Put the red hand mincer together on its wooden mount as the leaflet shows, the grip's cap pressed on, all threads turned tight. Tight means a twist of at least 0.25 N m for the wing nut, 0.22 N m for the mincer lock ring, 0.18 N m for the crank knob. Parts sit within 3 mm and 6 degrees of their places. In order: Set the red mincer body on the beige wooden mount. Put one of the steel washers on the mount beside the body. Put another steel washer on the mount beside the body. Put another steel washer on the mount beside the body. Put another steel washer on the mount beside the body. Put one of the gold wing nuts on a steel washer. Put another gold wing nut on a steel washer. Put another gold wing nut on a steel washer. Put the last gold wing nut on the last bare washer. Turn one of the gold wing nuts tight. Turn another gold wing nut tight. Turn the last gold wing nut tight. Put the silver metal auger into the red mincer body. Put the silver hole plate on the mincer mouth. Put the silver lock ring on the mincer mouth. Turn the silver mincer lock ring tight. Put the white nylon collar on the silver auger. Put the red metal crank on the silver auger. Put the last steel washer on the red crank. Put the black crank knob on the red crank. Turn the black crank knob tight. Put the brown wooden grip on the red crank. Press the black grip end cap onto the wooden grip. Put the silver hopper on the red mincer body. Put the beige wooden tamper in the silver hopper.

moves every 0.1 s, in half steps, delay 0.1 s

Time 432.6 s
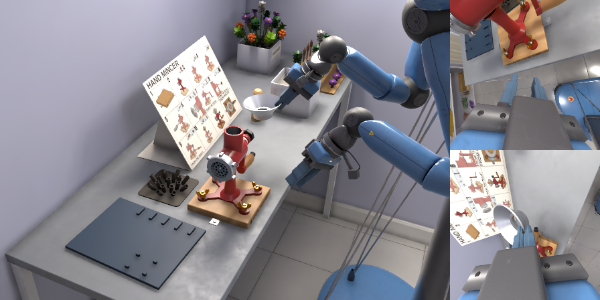C534 R536678572443582506581557485004e632672583 L546704509438579496563552558032e633659450

R446424422496452499500
R448424422496446499500
R450426423497442504500
R454430421499440506500
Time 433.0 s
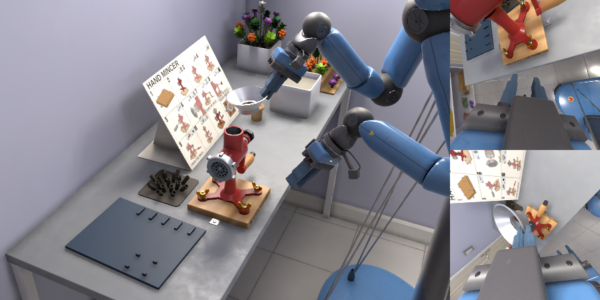C534 R526663557446583485582556511004e616668579 L546704509438579496563552558032e633659450

R460440424500440510500
R465454427500442512500
R472486435498446512500
R481516446496454512500
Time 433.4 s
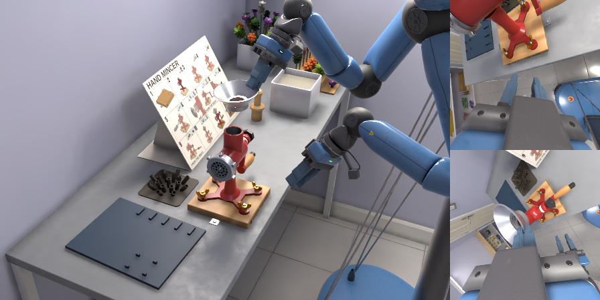C534 R516650538454579460562561550004e598658575 L546704509438579496563552558032e633659450

R489536468496472510500
R498544488499488506500
R503536496
R502518500
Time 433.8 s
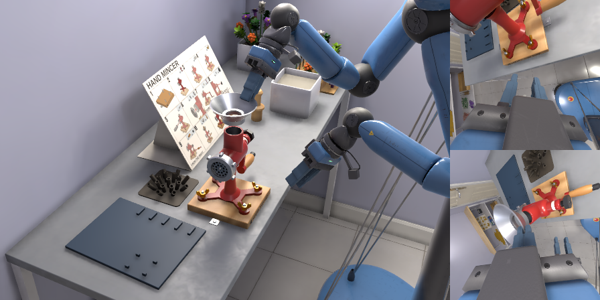C534 R514656532459577451548564559004e600660575 L546704509438579496563552558032e633659450

R500508500
hold
R500500500
hold
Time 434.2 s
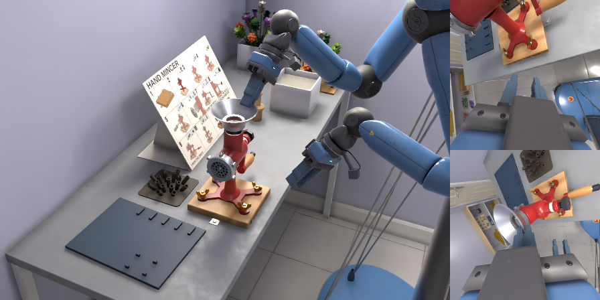C534 R514659531459576451548564559004e601661576 L546704509438579496563552558032e633659450

hold
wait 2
R502498502
hold
hold
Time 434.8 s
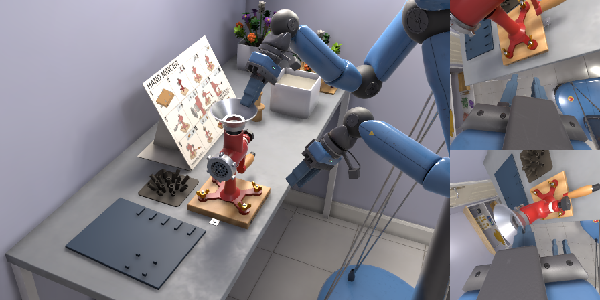C534 R514659532459576451548564559004e601661576 L546704509438579496563552558032e633659450

hold
R502502500495500503500
R502506500491500507500
R504510503488500508500
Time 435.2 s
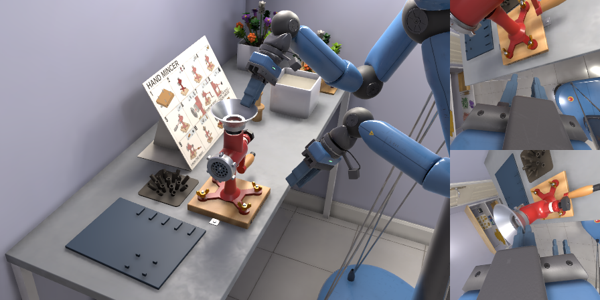C534 R514659532457575449547566558004e602661576 L546704509438579496563552558032e633659450

R504512503488500510500
R504512503486500512500
R504512503486500510500
R504510501488500508500
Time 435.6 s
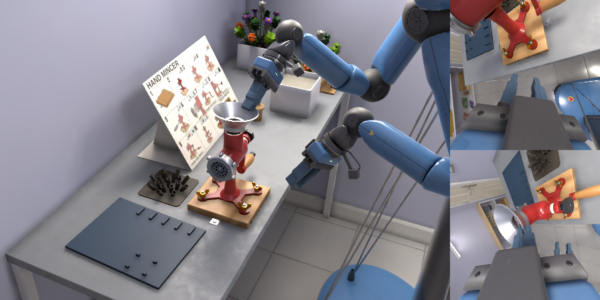C534 R515662532452566442542575551004e609665579 L546704509438579496563552558032e633659450

R504508501491500507500
R500506500
R498504498
R497504495502500500500
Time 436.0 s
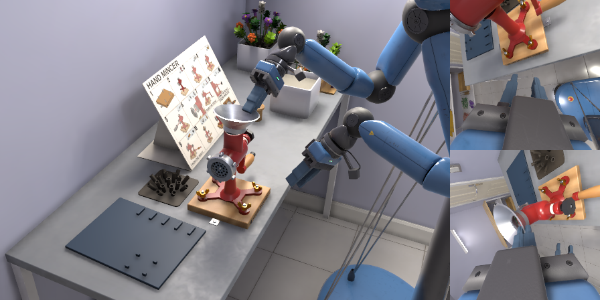C534 R515664532450561439539579547004e613667580 L546704509438579496563552558032e633659450

R497504495502500498500
R497502495503500496500
R498500498505500497500
R498498498507500497500
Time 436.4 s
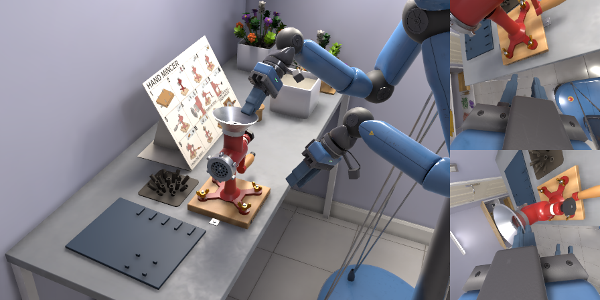C534 R514665531451564440541577549004e612666580 L546704509438579496563552558032e633659450

R498500498505500497500
R498500498505502497500
R498500500507502495500
R498500500507500495500
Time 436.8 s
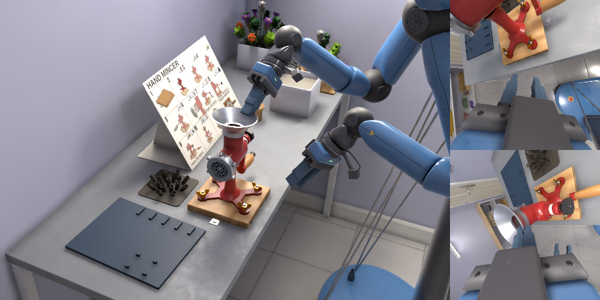C534 R514665531453568444544573552004e610665579 L546704509438579496563552558032e633659450

R498500500507500495500
R500500500507500495500
R500500500505500495500
hold
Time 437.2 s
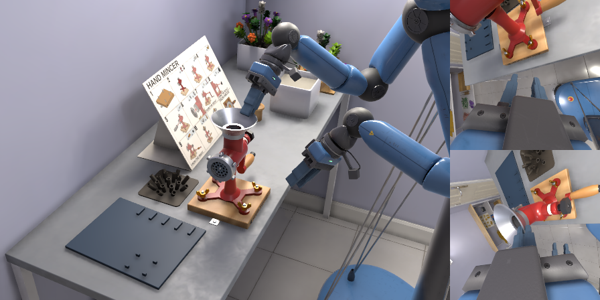C534 R514665531457573447547568556004e606663577 L546704509438579496563552558032e633659450

R500502500502500500500
hold
hold
hold
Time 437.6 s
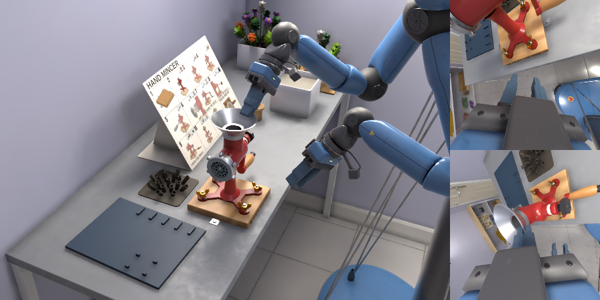C534 R514665531457574448547568557004e606663577 L546704509438579496563552558032e633659450

R500502500500500498520
hold
hold
hold
hold
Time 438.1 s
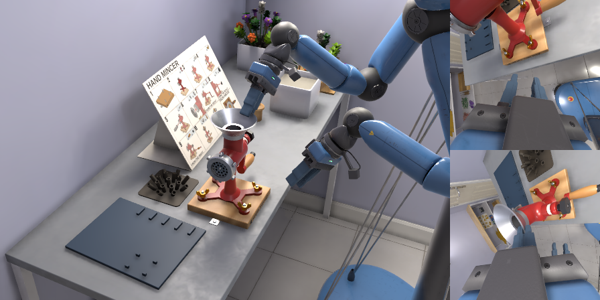C534 R514666531457574448547567557016e606663577 L546704509438579496563552558032e633659450

hold
hold
hold
R507488509
R515476521500500500528
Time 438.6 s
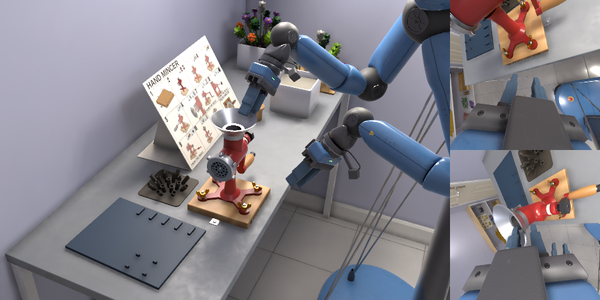C534 R514665531457574448547567557024e606663577 L546704509438579496563552558032e633659450

R524472540506504499500
R528478563512510498500
R524510589525520498500
R516544608537526498500
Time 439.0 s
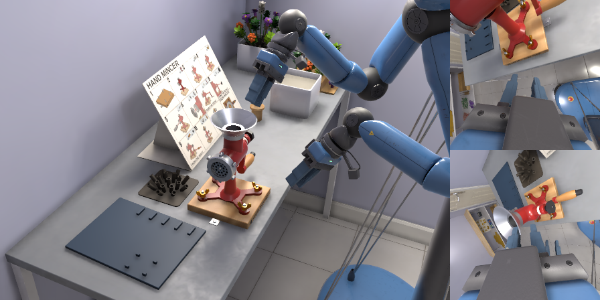C534 R520662545454579460553561560036e608665580 L546704509438579496563552558032e633659450

R513560614541530497500
R513562618543532495500
R515560618543532495500
R517560618543532495500
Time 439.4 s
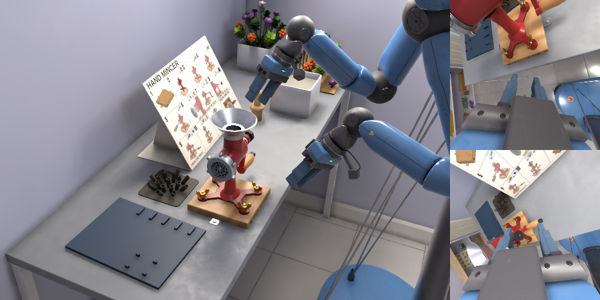C534 R522674567451587492566543562052e615668581 L546704509438579496563552558032e633659450

R519558619543532495500
R519556619543532497500
R519556619545532497500
R519556617545532495500
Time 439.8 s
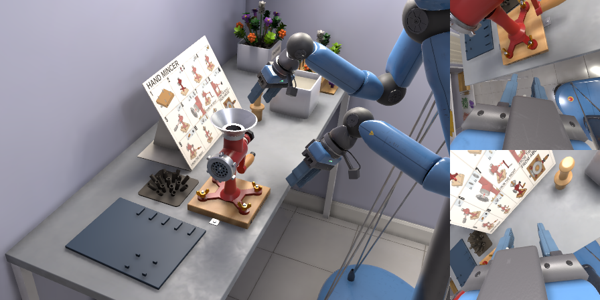C534 R527688596458584536583519553052e624671584 L546704509438579496563552558032e633659450

R520552611541530497500
R517546604539528496500
R516538586533524497500
R512528563527518498500
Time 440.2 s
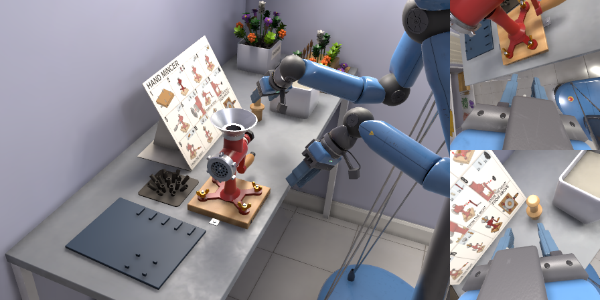C534 R530697617470572563592505539052e626671585 L546704509438579496563552558032e633659450

R508518540516510499500
R505508521508504499500
hold
hold
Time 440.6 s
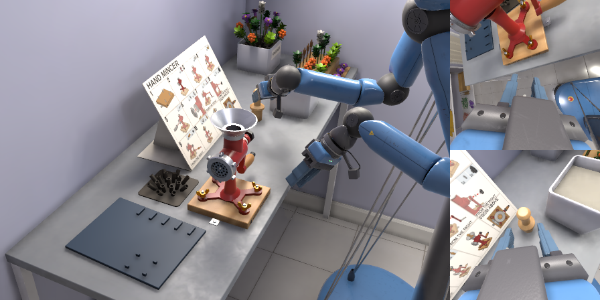C534 R532700624475565572594500533052e626671585 L546704509438579496563552558032e633659450

R500500500
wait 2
R499506508500502500500
R495514517
R492518525
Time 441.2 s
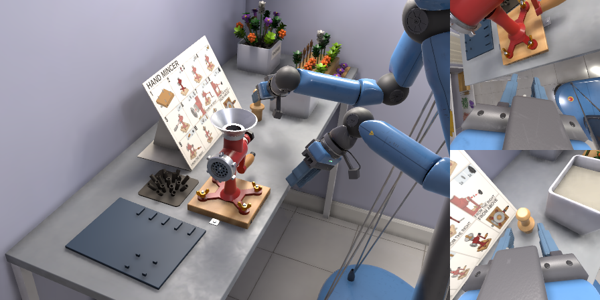C534 R531701626475565572595500532052e625671586 L546704509438579496563552558032e633659450

R491522529502500500500
R491524529
R489522527
R492518523
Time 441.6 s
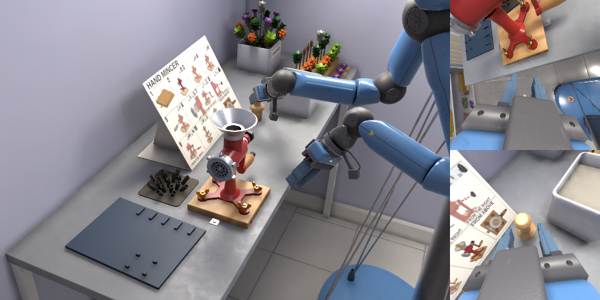C534 R529707632476564573595500532052e624671587 L546704509438579496563552558032e633659450

R495516519
R496512512
R497504506
hold
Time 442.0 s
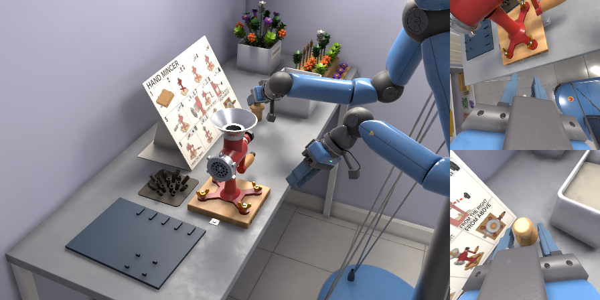C534 R528710635476564573595500532052e622670588 L546704509438579496563552558032e633659450

hold
R500500500500500500460
R500500500500500500460
R500500500500500500460
hold
R500500500500500500460
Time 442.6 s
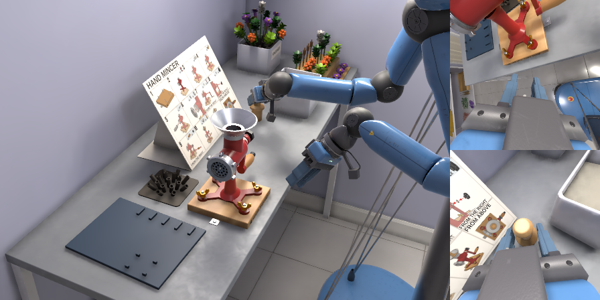C534 R528710636476564573595500532041e622670588 L546704509438579496563552558032e633659450

hold
hold
hold
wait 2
R502484500
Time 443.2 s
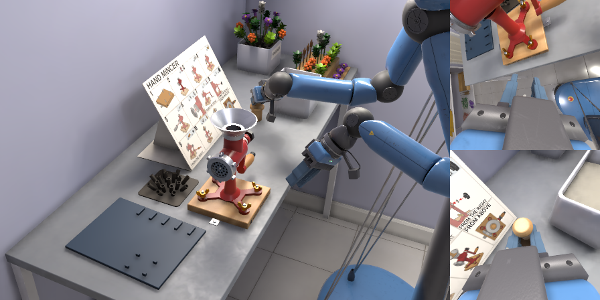C534 R528710636476564573595500532023e622670588 L546704509438579496563552558032e633659450

R500466500
R498442498
R491422492498498500500
R475410478494490497500
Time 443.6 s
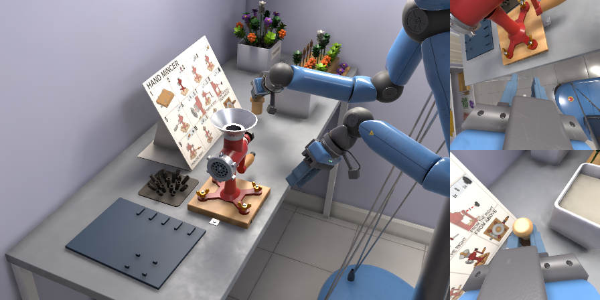C534 R528700635475565572595500532023e622670588 L546704509438579496563552558032e633659450

R458408463491482494500
R446414444487474492500
R443420430483466491500
R444428420483460493500
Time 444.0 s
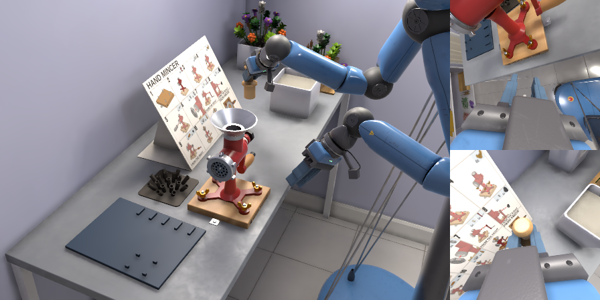C534 R516679623466573559586499551023e610666587 L546704509438579496563552558032e633659450

R445432414485454495500
R448436408488450496500
R452438401488448496500
R459440396490446498500
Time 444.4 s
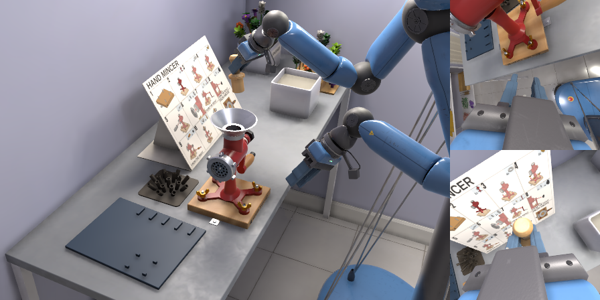C534 R505664603451579536562503579023e601661584 L546704509438579496563552558032e633659450

R463442394492444501500
R469444391494442501500
R476444389495440503500
R483446386497438506500
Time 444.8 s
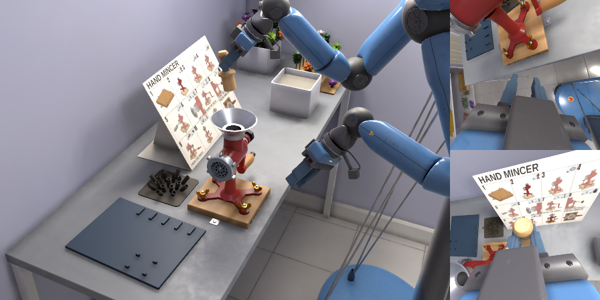C534 R498652578441580508522507597023e594656580 L546704509438579496563552558032e633659450

R489450385497436508500
R499454386496438512500
R505456387498438514500
R511464388498438514500
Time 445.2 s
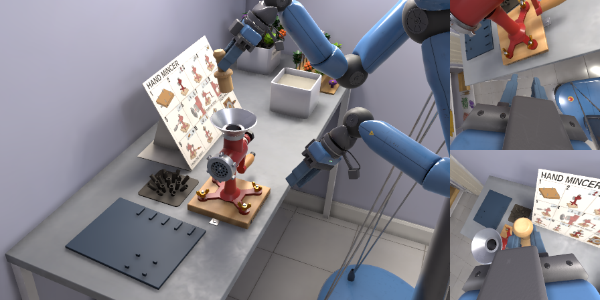C534 R497641553438575477473508596023e590653576 L546704509438579496563552558032e633659450

R518470390497440516500
R524484392497442520500
R529498397495444519500
R530520420495456517500
